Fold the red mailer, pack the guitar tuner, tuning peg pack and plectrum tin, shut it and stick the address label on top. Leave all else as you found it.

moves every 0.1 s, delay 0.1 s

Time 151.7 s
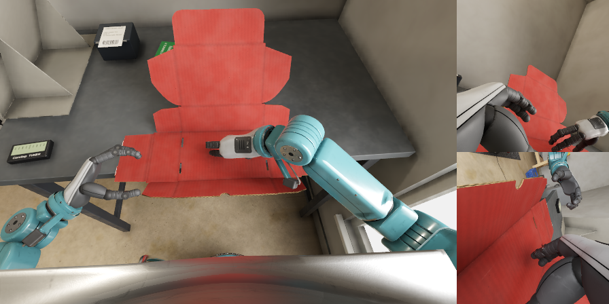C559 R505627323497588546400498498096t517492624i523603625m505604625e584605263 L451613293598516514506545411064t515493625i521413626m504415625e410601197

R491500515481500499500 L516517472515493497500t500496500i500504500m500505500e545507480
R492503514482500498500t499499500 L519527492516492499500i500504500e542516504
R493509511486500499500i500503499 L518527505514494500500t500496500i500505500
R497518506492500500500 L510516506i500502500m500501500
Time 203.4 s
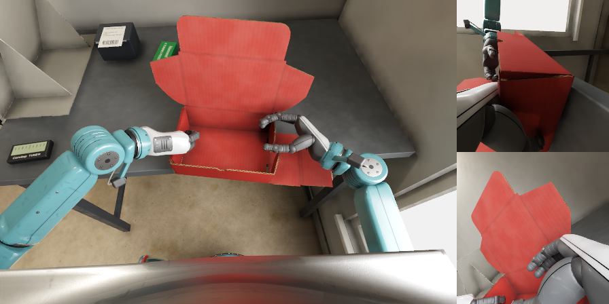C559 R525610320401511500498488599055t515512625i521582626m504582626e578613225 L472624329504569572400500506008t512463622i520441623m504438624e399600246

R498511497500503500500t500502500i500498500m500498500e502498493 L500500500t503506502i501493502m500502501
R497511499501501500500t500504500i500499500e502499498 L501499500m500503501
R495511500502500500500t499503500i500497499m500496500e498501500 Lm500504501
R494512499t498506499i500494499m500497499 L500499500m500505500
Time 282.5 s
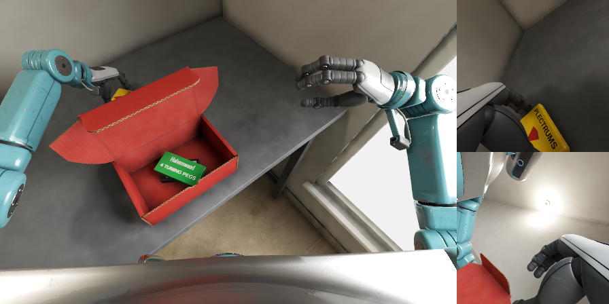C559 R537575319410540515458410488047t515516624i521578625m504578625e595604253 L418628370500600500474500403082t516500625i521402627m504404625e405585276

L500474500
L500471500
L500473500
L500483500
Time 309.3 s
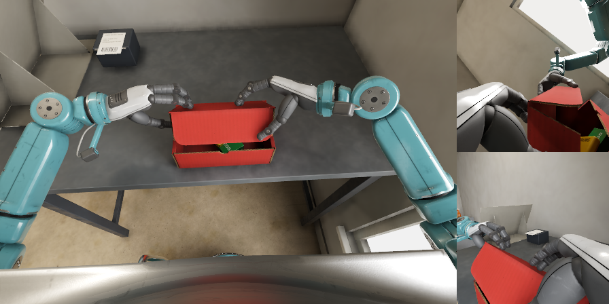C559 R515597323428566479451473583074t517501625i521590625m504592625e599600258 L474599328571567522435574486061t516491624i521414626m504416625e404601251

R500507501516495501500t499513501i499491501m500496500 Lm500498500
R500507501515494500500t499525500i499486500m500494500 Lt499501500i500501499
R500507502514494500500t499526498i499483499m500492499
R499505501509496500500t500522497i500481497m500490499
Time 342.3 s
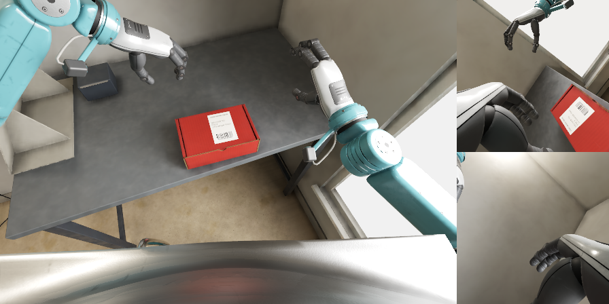C559 R540585344468545583484411542073t515503624i521591625m504591625e608598242 L467587345499598522404505473047t515485624i521422626m504422626e400571285

R500479501e495483497 L500480500e501479499
R500479501e495483497 L500479500e501479499
R500481500e494484496 L500480500e501479499
R500480500e494484496 L500480500e501479499
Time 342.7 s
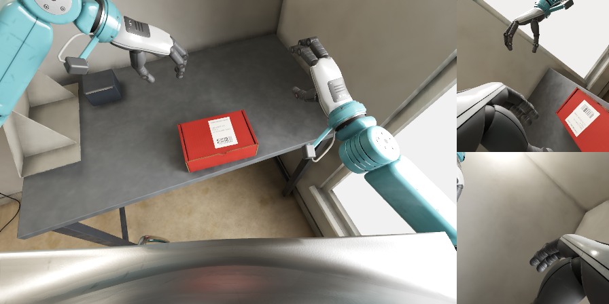C559 R540585346468545583484411542073t515503624i521591625m504591625e605599242 L467587346499598522404505473047t515485624i521422626m504422626e401571285

R500480500e494483496 L500481500e501479499
R500480500e494483496 L500480500499500500500e501479499
R500480500e493484496 L500479500e501479499
R500481500e492485495 L500481500e501480499
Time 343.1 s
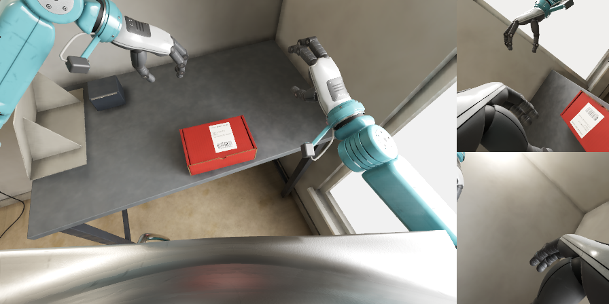C559 R539585347468545583484411542073t515503624i521591625m504591625e603601241 L467587347499598521404505473047t515485624i521422626m504422626e401571286

R500486500e490486493 L500486501e500482497
R500491500e491491494 L500491500e500488498
R500496500e493498496 L500496500
Re497501499
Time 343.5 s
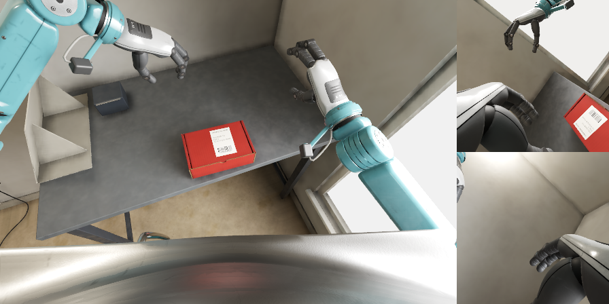C559 R540587347468545583484411542073t515503624i521591625m504591625e599605240 L467589348499598521404505473047t515485624i521422626m504422626e401573286

hold
hold
hold
B501503500
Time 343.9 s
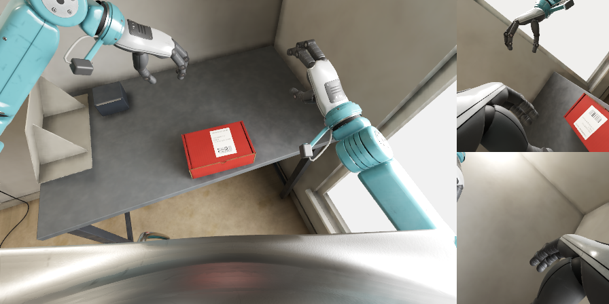C559 R539587347468545583484411542073t515503624i521591625m504591625e599605239 L467589348499598521404505473047t515485624i521422626m504422626e401573286

B505510500
B511521500
B516533501
B521542501
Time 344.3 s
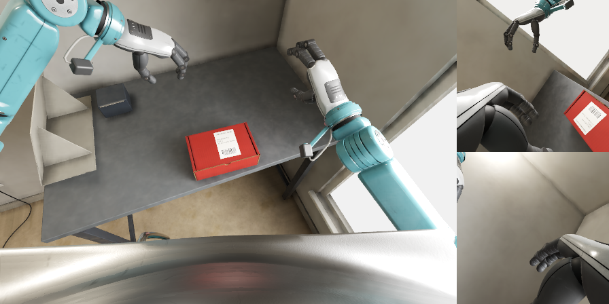C559 R539587347468545583484411542073t515503624i521591625m504591625e598605240 L467589348498598521404504473047t515485624i521422626m504422626e400573286

B524549501
B526554500
B527555500
B527554500
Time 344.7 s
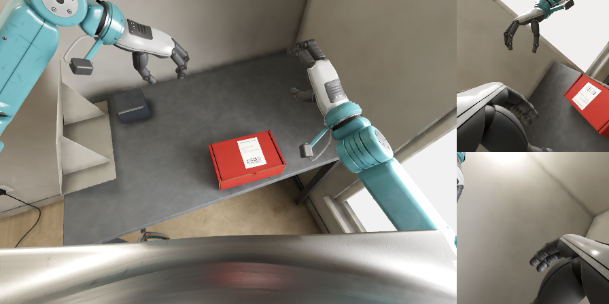C559 R539587347468545583484411542073t515503624i521591625m504591625e599605240 L467589348499598521404504473047t515485624i521422626m504422626e401573286

B526550501
B522545501
B518536500
B513526500
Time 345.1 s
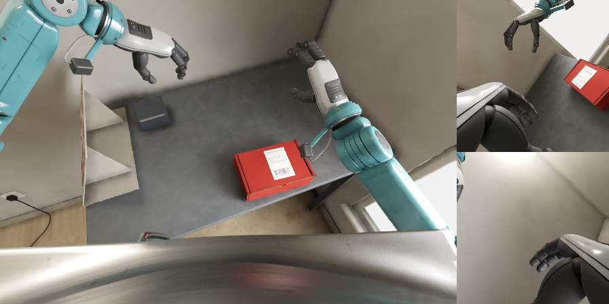C559 R540587347468545583484411542073t515503624i521591625m504591625e600605239 L467589348499598521404505473047t515485624i521422626m504422626e402573285

B507515500
hold
hold
L485507503498499504500t500499500i500501500 B500500500
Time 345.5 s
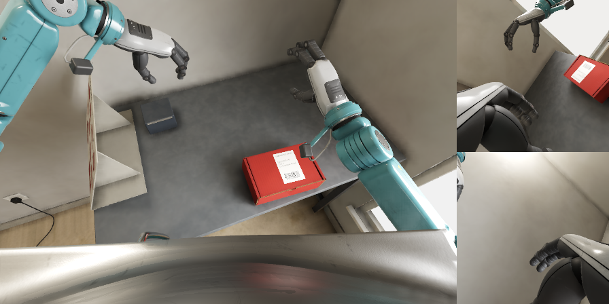C559 R540587347468545583484411542073t515503624i521591625m504591625e599605240 L467589348499598521404505473047t515485624i521422626m504422626e401573286

L466517509496498508500m500501500
L456521512495498510500
L457521511495498510500t500499500i500501500
L460519510496498510500
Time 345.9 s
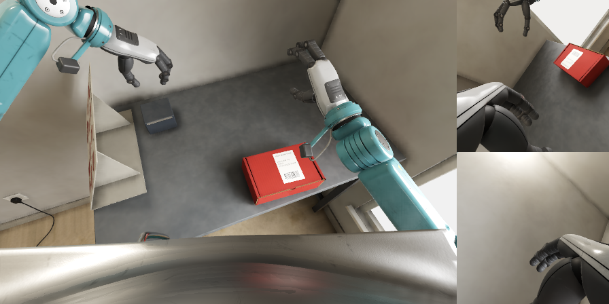C559 R540587347468545583484411542073t515503624i521591625m504591625e600605239 L451597352486598514405491470046t515484624i521423626m504423625e398571284

L460519510496497510500
L458520511495497510500m500501500
L458521511495498510500i500501500
L459520511495498511500t500499500
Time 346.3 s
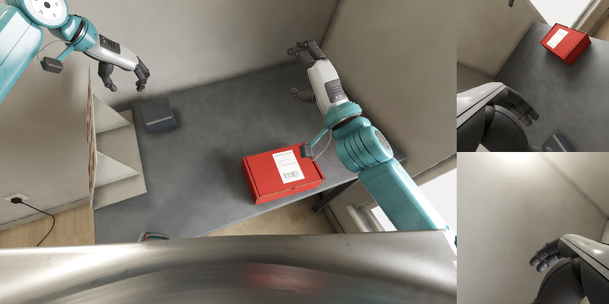C559 R540587347468545583484411542073t515503624i521591625m504591625e599605239 L433605356472596507408475468045t515483624i521424626m504424625e397569285

L460520510495497511500
L460520510496497510500
L459521511496498510500i500501500
L458521511495498510500t500499500m500501500
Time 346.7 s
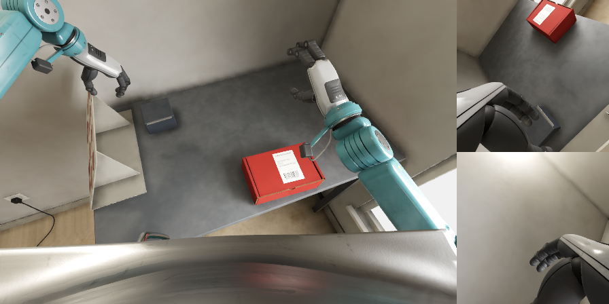C559 R539587347468545583484411542073t515503624i521591625m504591625e599605240 L415614360458591499415460467043t515483624i521424626m504424625e399566287

L461519510496498510500
L477512506498499506500
L492504502
L499500500500500501500
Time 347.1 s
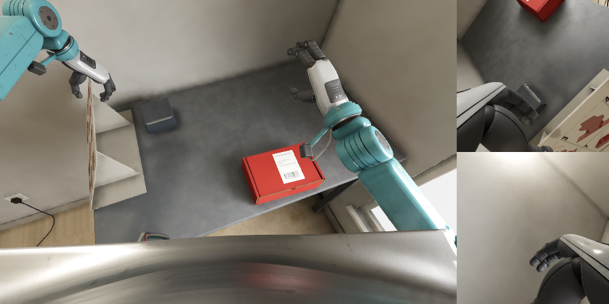C559 R539587347468545583484411542073t515503624i521591625m504591625e599605239 L404619363450586495419451468042t515482624i521425626m504425625e402564291

L500499500
hold
hold
hold
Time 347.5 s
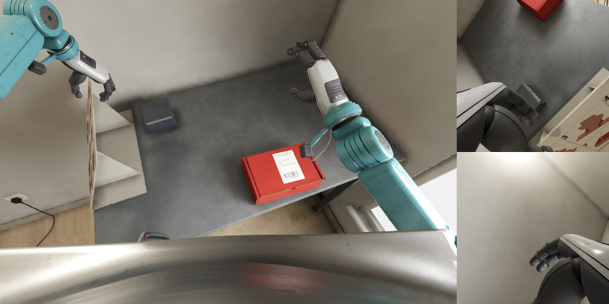C559 R539587347468545583484411542073t515503624i521591625m504591625e599605239 L404619363449586495419450468042t515482624i521425626m504425625e402564291

L497509498i500502500m500501500
L494517496500501500500t500495499i500504499m500502499
L492521495500502500500t500498500i500503500m500502500
L493521496500502500500t500496500i500504500m500505500
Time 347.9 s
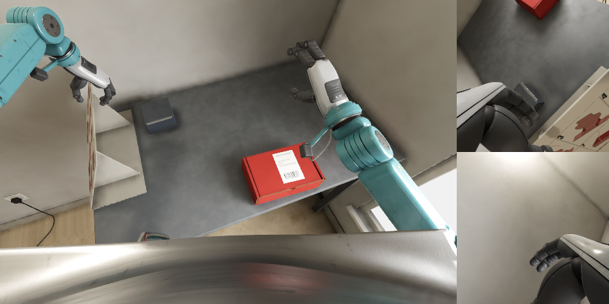C559 R539587347468545583484411542073t515503624i521591625m504591625e599605240 L402625362449586495419450469037t516479624i521428625m504426625e402567289

L493521495500502500500t500497500
L494519495500502500500
L495511497t500497500i500503500
Lt500493499i500506499m500502499
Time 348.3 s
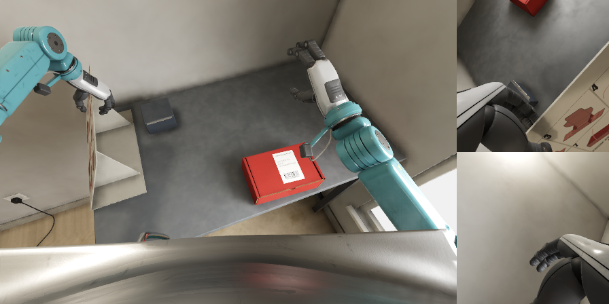C559 R539587347468545583484411542073t515503624i521591625m504591625e599605240 L399632360449586496418450471031t516476624i521431625m504430625e402569288

Lt499502500i500501500m500501500
L501500500t500497500i500503500m500502500
Lt500501501i500501501
Lt500497500i500504500m500504500
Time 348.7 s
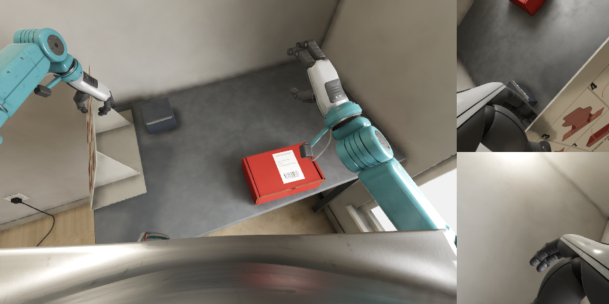C559 R539587347468545583484411542073t515503624i521591625m504591625e599605240 L399632360449586496418450471025t515474624i521435625m504432625e402569288

Lt500497500i500505500m500505500
Lt500496500i500506500
Li500505500m500505500
Lt500497500i500506500m500505500
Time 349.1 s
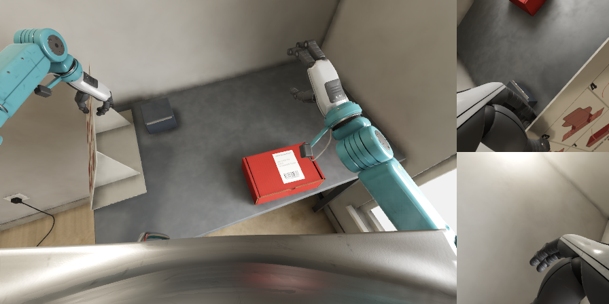C559 R539587347468545583484411542073t515503624i521591625m504591625e599605240 L399632360449586496418450471016t516471624i521441626m504437625e402569288

Lt500496500i500506500m500505500
Li500506500m500505500
Lt499496500i500506499m500505500
Lt499496500m500505500
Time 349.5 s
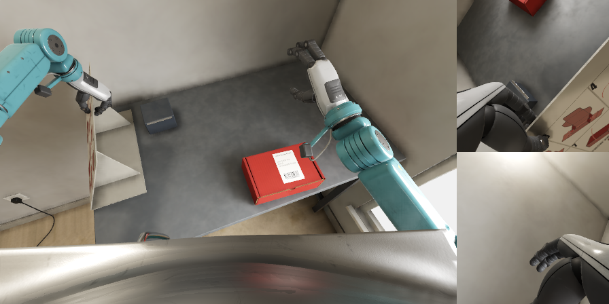C559 R539587347468545583484411542073t515503624i521591625m504591625e599605240 L399632360449586496418450471006t516467624i521447626m504444625e402569288

Lt500496500i500502500m500505500
Lt500496500i500501500m500504500
Lt500499500m500501500
Lt501493498i500506498m500502499
Lt502486494i499511495m500504497
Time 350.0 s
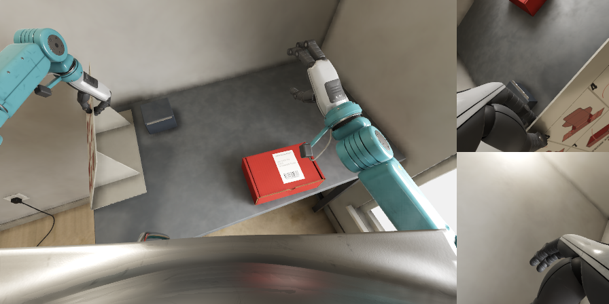C559 R539587347468545583484411542073t515503624i521591625m504591625e599605239 L399632360449586496418450471000t515463624i521449626m504448625e402569288

L499500500t502481493i499514494m500506497
L494497498
L488493496
L485491495i496513494
L485490494t501482493m501505497
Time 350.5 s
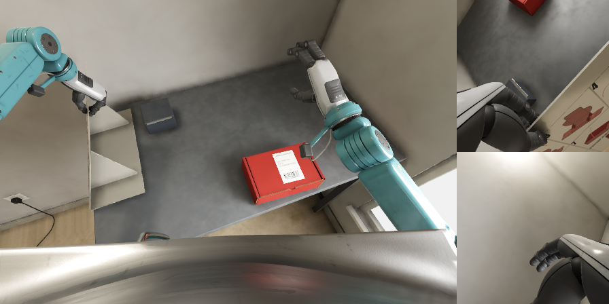C559 R539587347468545583484411542073t515503624i521591625m504591625e599605240 L395630359449586496418450471000t516462624i523450625m504449625e399569287

L487490495
L488489496
L493485498
L497483499
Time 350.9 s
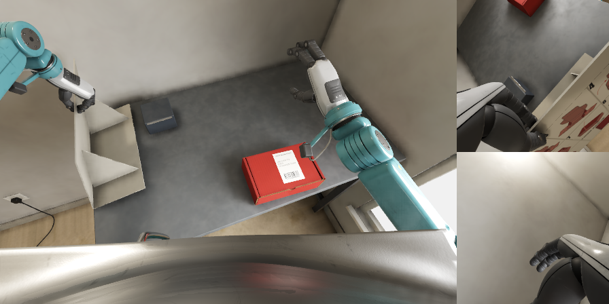C559 R540587347468545583484411542073t515503624i521591625m504591625e599605239 L390625357449586497418451471000t515462624i518449625m505449624e396567285

L500489500
L501496500
hold
hold
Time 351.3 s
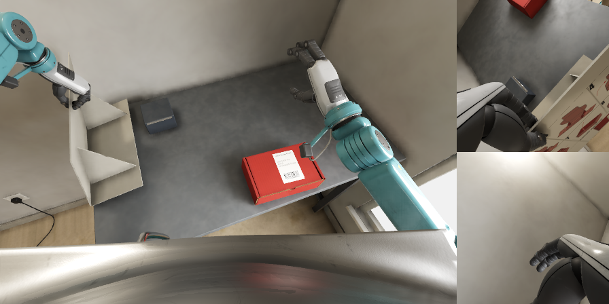C559 R540587347468545583484411542073t515503624i521591625m504591625e599605239 L390623357449586496418451471000t515462624i518449625m505449624e395566285

L505496489500494500500
L510492478500488500500
L512491474500486500500e478501476
L513491476500486500500
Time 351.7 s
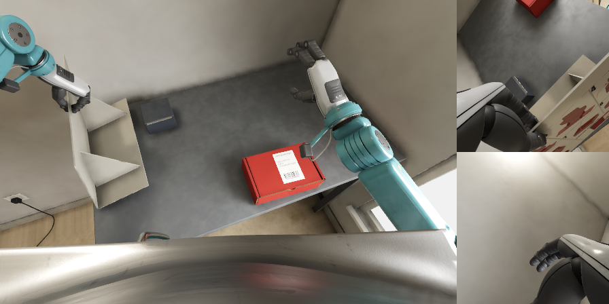C559 R540587347468545583484411542073t515503624i521591625m504591625e599605240 L393620350450586490423451460000t515462624i518449625m505449624e389567278

L514493479500485500500
L515494482500485500500t502482493i501514494m500504499
L517497483500485500500
L517498484499485500500
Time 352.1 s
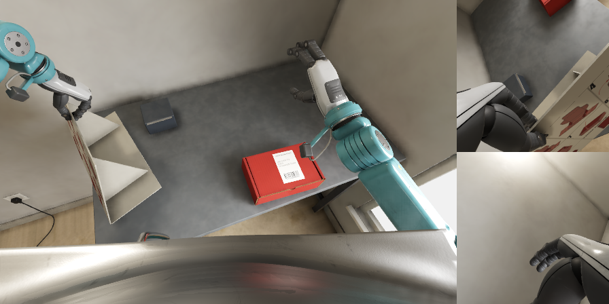C559 R540587347468545583484411542073t515503624i521591625m504591625e599605239 L400618341453586480433451444000t514462624i517450625m504449625e384568272

L517499486499485500500
L518499488500485500500
L520499490500485500500
L521499492500486500500
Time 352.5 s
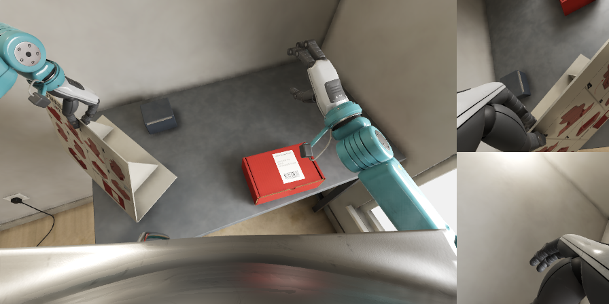C559 R540587347468545583484411542073t515503624i521591625m504591625e599605239 L408618335459586470447451431000t514462624i517450625m504449625e384569270

L522500493500486500500
L522500495500485500500
L523499496499485500500
L524499498499486500500
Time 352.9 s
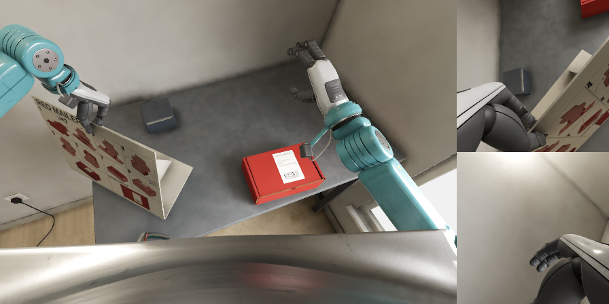C559 R540587347468545583484411542073t515503624i521591625m504591625e599605240 L417618332466586462463451421000t514462624i517449625m504449625e387572272

L525499499500486500500t502482493i502515494
L525499500500485500500
L526500502500485500500
L527501504500486500500i499513494
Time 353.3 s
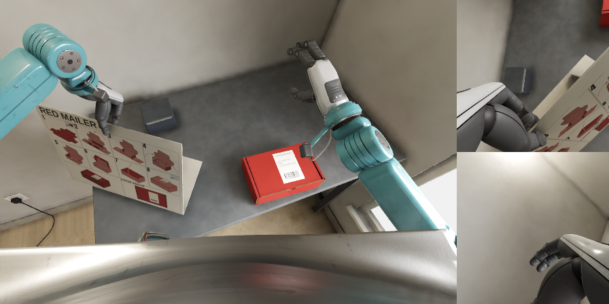C559 R540587347468545583484411542073t515503624i521591625m504591625e599605240 L428618332475586456481451415000t515463624i521450625m504449625e392575276

L528503505500486500500i499511495
L529504506500485500500
L530505508500485500500
L530505509500486500500
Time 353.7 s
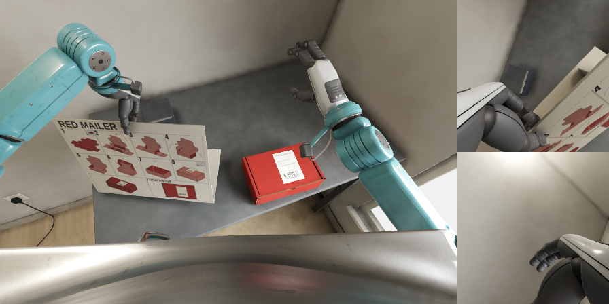C559 R539587347468545583484411542073t515503624i521591625m504591625e599605240 L441620334485586451499451413000t515463624i523450625m504448625e402579282

L530505510500486500500
L529506510500487500500
L522509507500491500500
L512511504500495500500
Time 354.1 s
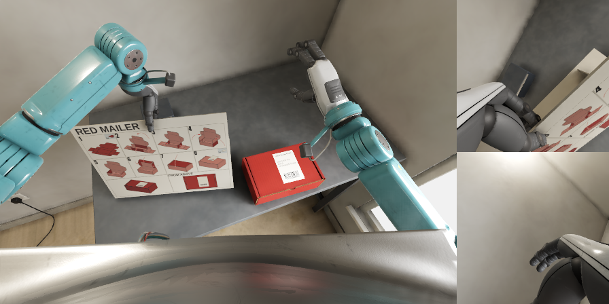C559 R539587347468545583484411542073t515503624i521591625m504591625e599605239 L453623338494586449515451414000t515463624i523451625m504448625e412581287

L503512504
L500511506
L498510509500500500500
L498508512
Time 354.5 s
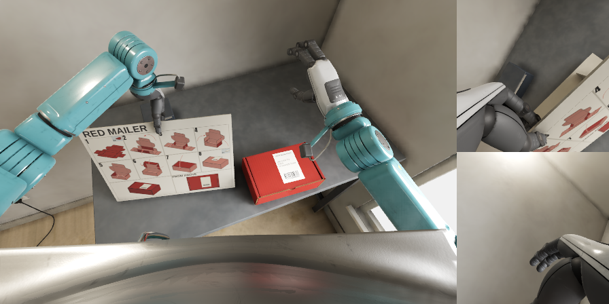C559 R540587347468545583484411542073t515503624i521591625m504591625e599605240 L453628341495586449517451415000t515463624i523450625m504449625e415582287

L498507513
L497506512t502481492m500505497
L497506511
L498506511
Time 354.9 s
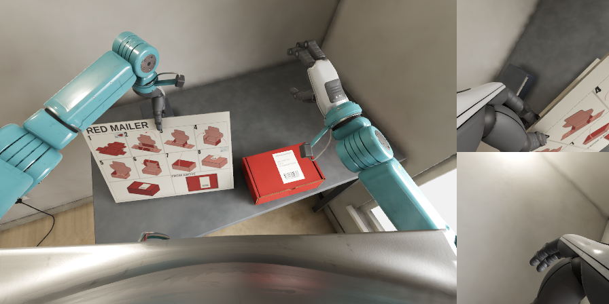C559 R540587347468545583484411542073t515503624i521591625m504591625e599605239 L452631346495586449517450415000t515462624i523450625m504449625e417581289

L499504507
hold
hold
hold
